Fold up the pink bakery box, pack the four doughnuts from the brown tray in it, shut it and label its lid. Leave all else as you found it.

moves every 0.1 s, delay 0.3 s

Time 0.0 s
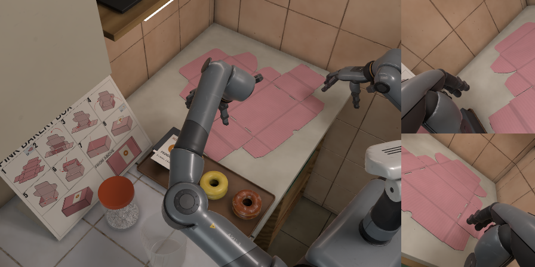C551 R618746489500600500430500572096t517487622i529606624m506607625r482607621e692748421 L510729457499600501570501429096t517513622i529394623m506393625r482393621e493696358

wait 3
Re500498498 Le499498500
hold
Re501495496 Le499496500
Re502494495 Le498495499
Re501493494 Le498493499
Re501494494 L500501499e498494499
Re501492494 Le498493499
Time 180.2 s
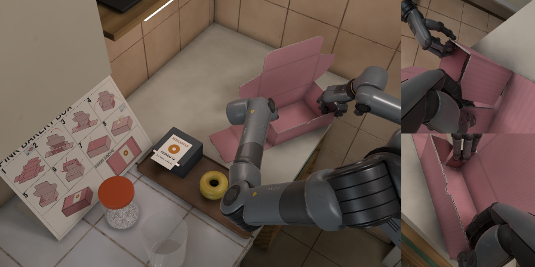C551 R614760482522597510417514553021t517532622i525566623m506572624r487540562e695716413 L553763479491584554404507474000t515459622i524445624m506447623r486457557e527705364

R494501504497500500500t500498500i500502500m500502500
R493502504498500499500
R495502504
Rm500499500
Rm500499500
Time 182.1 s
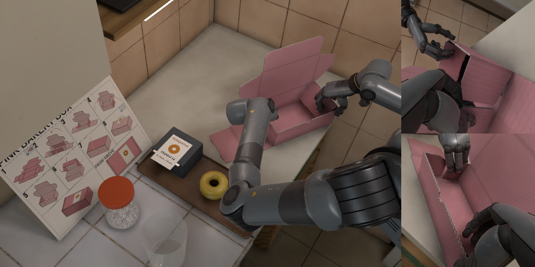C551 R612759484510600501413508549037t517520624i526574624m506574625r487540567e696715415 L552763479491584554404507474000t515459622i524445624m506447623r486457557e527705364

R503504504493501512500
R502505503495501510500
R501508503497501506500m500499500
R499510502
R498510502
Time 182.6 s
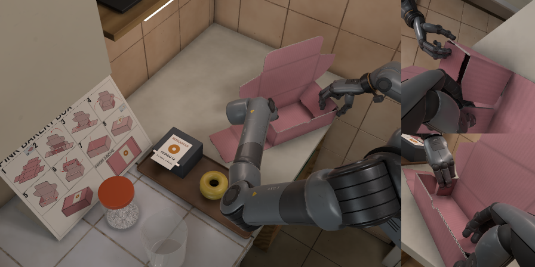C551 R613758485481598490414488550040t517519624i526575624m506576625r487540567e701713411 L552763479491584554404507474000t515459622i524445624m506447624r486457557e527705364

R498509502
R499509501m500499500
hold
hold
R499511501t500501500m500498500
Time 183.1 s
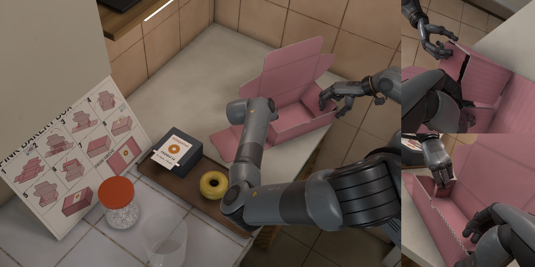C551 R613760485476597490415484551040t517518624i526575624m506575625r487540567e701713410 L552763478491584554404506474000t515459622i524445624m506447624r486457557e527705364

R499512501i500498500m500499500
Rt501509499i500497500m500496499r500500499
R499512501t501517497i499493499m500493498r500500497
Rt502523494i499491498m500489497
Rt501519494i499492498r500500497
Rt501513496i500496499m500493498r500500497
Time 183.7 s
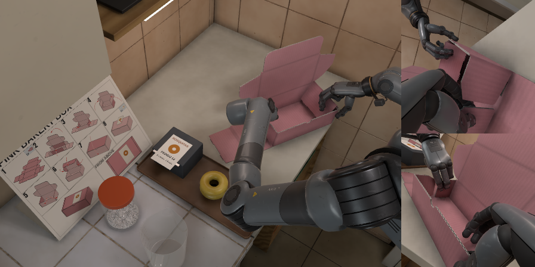C551 R613760485476597492415483550038t517519624i526573624m506575625r487540567e701713410 L552763478491584554404506474000t515459622i524445624m506447624r486457557e527705364

Rt501516496i500495500m500492498
Ri500496500r500500497
Rt500515496i500494499m500490498r500500497
Rt500516495m500490497
Rt500515495i500496499m500490497r500500497
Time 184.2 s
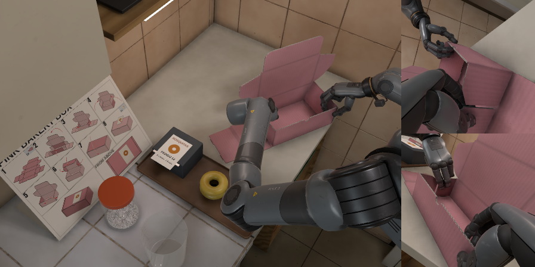C551 R614761485476597491415484550017t519533621i525564623m506568623r487540563e701714409 L552763479491584554404506474000t515459622i524445624m506447624r486457557e527705364

Rt499511497i500499500m500493498
Rt499507498i500502501m500495499r500501498
Rt498504500i500504502m500497500r500501498
Rt498501500i500505501m500499500
Rt498498500i500505501m500500501r500501499
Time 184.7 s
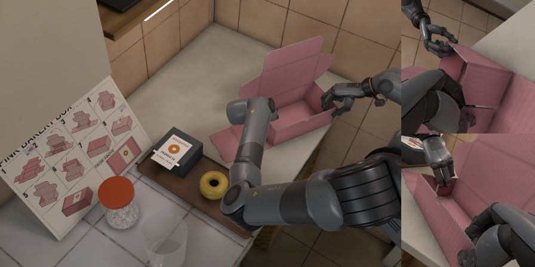C551 R614762485476597489415485551010t519535621i525558622m506565623r487540558e701713410 L552763479491584554404506474000t515459622i524445624m506447624r486457557e527705364

R498508502500500496500t498498501i500504501m500501501r500501501
R498509502502499492500t498498501i500503501m500502501r500500503
R498509502503499491500t498498501r500500504
R498509502503500490500i500502500r500500505
R498510502502500490500t499499500m500501500r500500505
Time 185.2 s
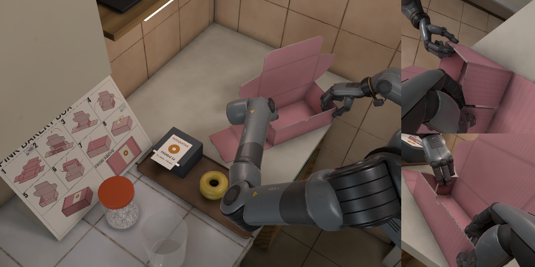C551 R614762485479597491415487551017t518531623i525565624m506565624r487542556e701714410 L552763478491584554404506474000t515459622i524445624m506447624r486457557e527705364

R498510503502499491500t500499500r500500505
R498509503501499493500t500498500r500501505
Rt501501500i500499500m500498500
Rt501505499i500497500m500495499r500502502
Rt501509497i500496499m500493498r500502500
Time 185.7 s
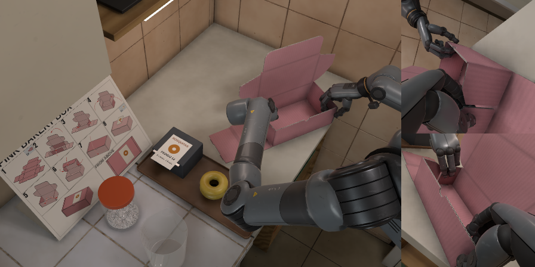C551 R615762485493600498414495550022t517529623i525567624m506569624r487539560e700714410 L552763478491584554404506474000t515459622i524445624m506447624r486457557e527705364

Rt500498500i500500501m500497500r500501505
Rt499495501m500496500r500501506
R498509502t499494501r500501508
R498502503500500500500t499497501i500501500r500502508 L498503503500500500500
Rm500495499
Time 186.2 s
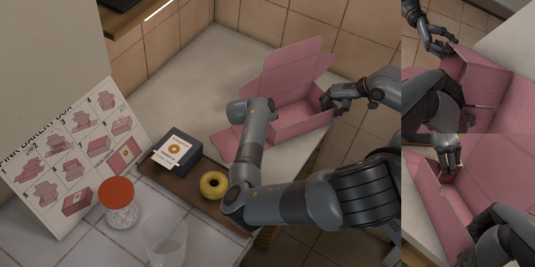C551 R615762485493600499414495550019t517531623i525565625m506569624r487539560e699714410 L552763478491584554404506474000t515459622i524445624m506447624r486457557e527705364

Rt500501500m500494499r500503506
Rm500493499r500503505
Rr500504505
Rm500492498
R498506500498499498500m500491497
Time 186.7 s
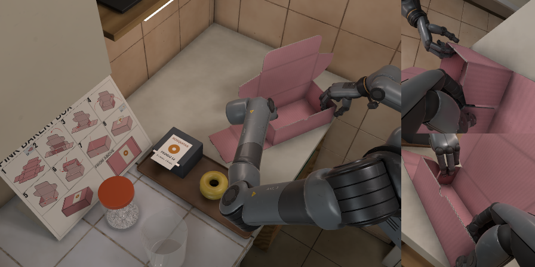C551 R614762486492600500414493551024t516527624i525566625m506569626r487539567e700714410 L552763479491583554404507474000t516459622i524445624m506447624r486457557e526706363

R497509499498498497500m500490497r500502502
R497510499m500490496r500502501
Rm500490496
R498510499m500490496r500502501
Rm500490496
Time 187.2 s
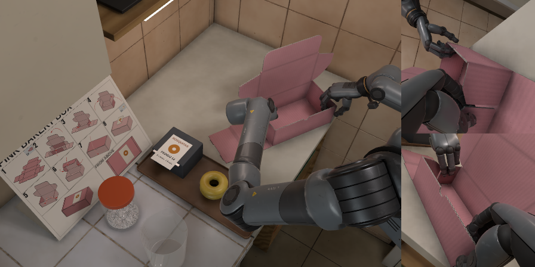C551 R615762486493600500414494550023t517527624i525567625m506568626r487541569e700714410 L552763479491583554404506474000t516459622i524445624m506447624r486457557e526705363

hold
R498510499497499495500m500491496r500501501 L500508501t504473486
R499510499498499493500m500491495 L500513501
R499510499499499492500 L500515501
R499509499500499491500m500490495
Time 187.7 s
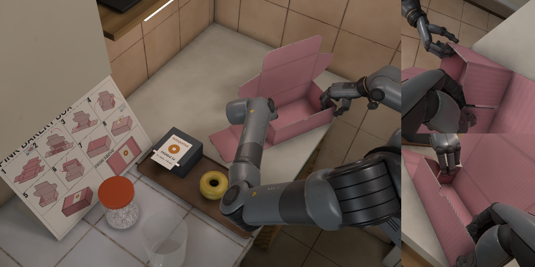C551 R614762486493600501414493550023t517527624i525567625m506567625r487541567e700714410 L552763479491583554404506474000t516459622i524445624m506447624r486457557e527705364

R499509499500499491500
R499509499500499491500r500500501
R499509499500499492500m500489495 L498514500
Rm500488495
hold
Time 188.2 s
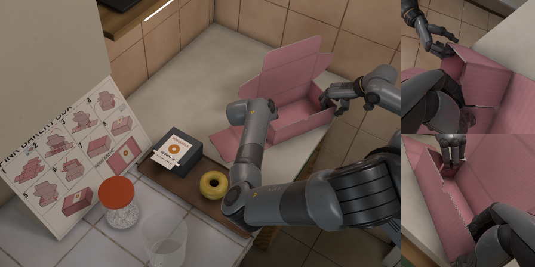C551 R615762486504600505414501550023t517528624i525567625m506568625r487541567e698715411 L552763479491583555404507474000t516459622i524445624m506447624r486457557e527706364

Rm500487495
hold
Rm500486494
Rr500501500
R500511499
R501513499m500486494
R502516498m500486494
R502518497
R503520497m500485493
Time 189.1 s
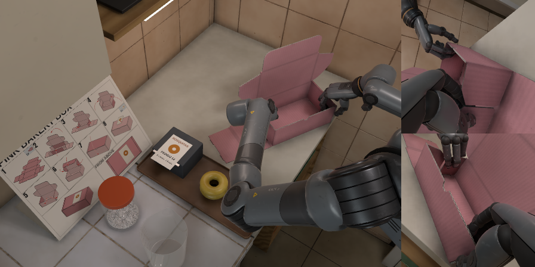C551 R615762486506600506414502551023t517528624i525567625m506568625r487540567e697715412 L552763479491583555404507474000t516459622i524445624m506447624r486457557e527706364

R503522497
R503523497
hold
R503522497496498494500
hold
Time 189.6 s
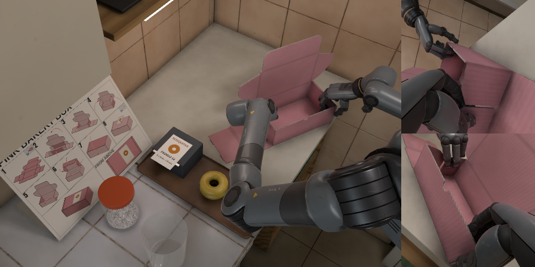C551 R614763486504600508414500551022t517528624i525567625m506567625r487540567e698715411 L552763479491583556404507474000t515459622i524445624m506447624r486457557e527706364

hold
R504524496m500485493
R504526496496499493500
R504528496496499492500
R504529496
R504529496496498492500
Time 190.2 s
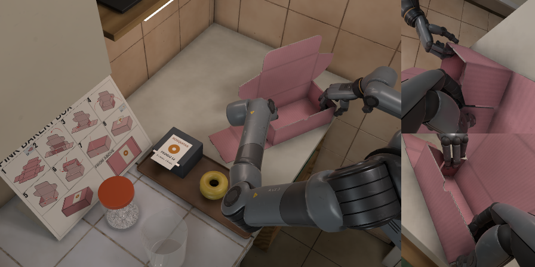C551 R614763487504600508414499550022t517528624i525567625m506567625r487540567e698715411 L552763479491583556404507474000t515459622i524445624m506447624r486457557e527706364

hold
hold
R504529496494498493500
R503528495494498495500m500485492
R503528495493498496500
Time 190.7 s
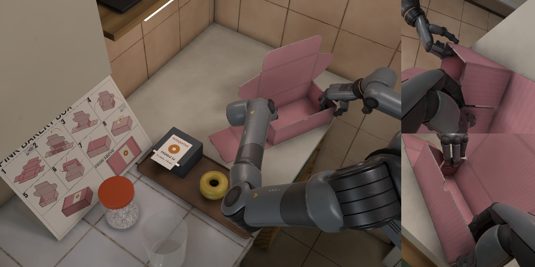C551 R614763487504599510414498551022t517528624i525567625m506566625r487540567e698715410 L552763479491583556404507474000t515459622i524445624m506447624r486457557e527706364

R502527494492498496500
Rm500486493
Rr500501502
hold
hold
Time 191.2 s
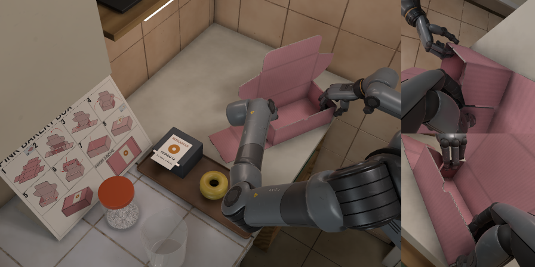C551 R614763487501600509413496550022t517528624i525567625m506565624r487540566e698715410 L552763479491583556404507474000t515459622i524445624m506447624r486457557e527706364

R502523495493499497500m500487494
R501519497494499498500
R500514498494499499500
R500510499495499500500m500488495
R499506501496500501500
R499503502497500501500r500501501
Rm500491496
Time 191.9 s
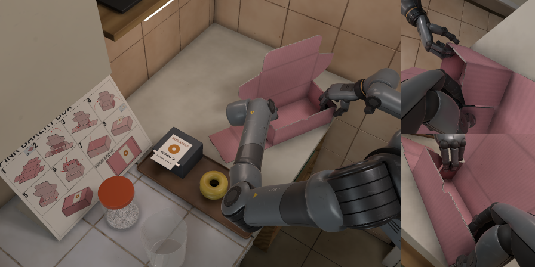C551 R614763486498600509414494550021t517528624i525567625m506564624r487540567e699715409 L552763479491583556404507474000t515459622i524445624m506447624r486457557e527706364

hold
Rm500494497
R500503502 L499514501
Rm500495498
Rm500496498
